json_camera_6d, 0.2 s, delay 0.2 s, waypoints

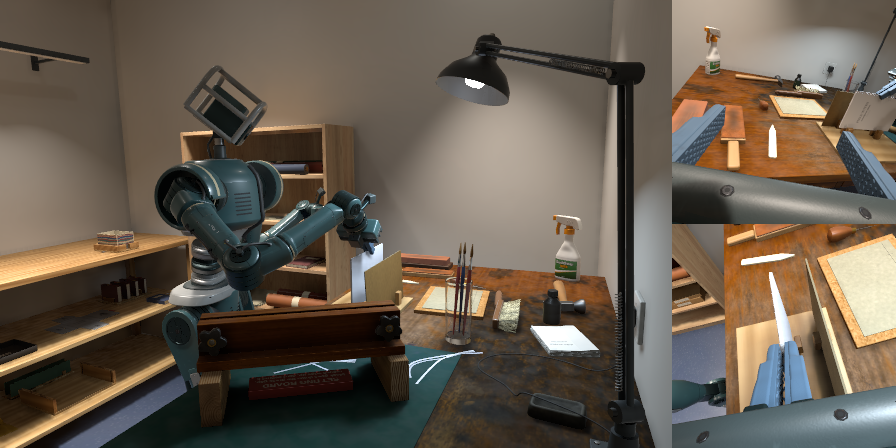R 94 72 1309, 33 58 75, 89 6 -44, 4. L 25 -32 1803, 75 15 -64, -66 12 -74, 110. Base. Camera 454, -3 -99 -15
{"right": {"position": [0.094, 0.072, 1.309], "rotation": [0.299, -0.815, 0.496, 0.895, 0.059, -0.443], "gripper": 0.004}, "left": {"position": [0.025, -0.032, 1.803], "rotation": [0.033, -0.982, -0.186, -0.658, 0.119, -0.743], "gripper": 0.110}, "base": [0.000, 0.000, 0.000]}

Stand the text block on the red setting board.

{"right": {"position": [0.085, 0.030, 1.275], "rotation": [0.287, -0.818, 0.499, 0.895, 0.044, -0.444], "gripper": 0.000}, "left": {"position": [0.025, -0.032, 1.803], "rotation": [0.033, -0.982, -0.186, -0.658, 0.119, -0.743], "gripper": 0.110}, "base": [0.000, 0.000, 0.000]}
